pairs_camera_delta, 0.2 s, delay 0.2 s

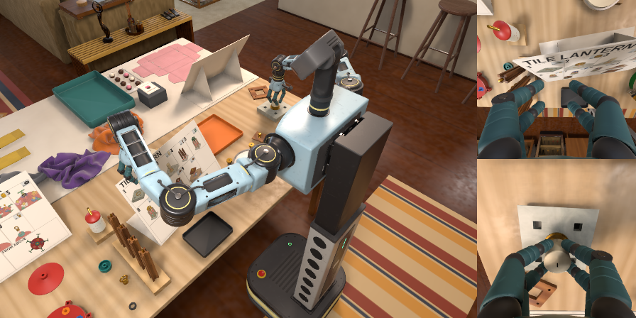R 199 -310 1791, 0 69 72, -67 54 -51, 10, tips 19 -12 130, 19 14 130, -19 18 131, -19 -16 131. L -335 50 1139, 1 69 72, 69 -53 49, 36, tips 19 26 131, 19 -26 131, -19 -26 131, -19 26 131. Base. Camera 1157, -1 -69 -72

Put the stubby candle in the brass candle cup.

R: position x=+0 y=+3 z=+3 rotation rx=+0.1 ry=+0.2 rz=-0.1 grip=-10 thumb thumb_x=-1 thumb_y=+6 thumb_z=-2 index index_x=+1 index_y=-11 index_z=-4 middle middle_x=+2 middle_y=-15 middle_z=-6 ring ring_x=+2 ring_y=+15 ring_z=-6 | L: position x=-1 y=+1 z=+0 rotation rx=+0.1 ry=+0.0 rz=+0.0 grip=+1 thumb thumb_x=+0 thumb_y=+0 thumb_z=+0 index index_x=+0 index_y=+0 index_z=+0 middle middle_x=+0 middle_y=+0 middle_z=+0 ring ring_x=+0 ring_y=+0 ring_z=+0 | base forward=+0 left=+0 turn_left=+0.0
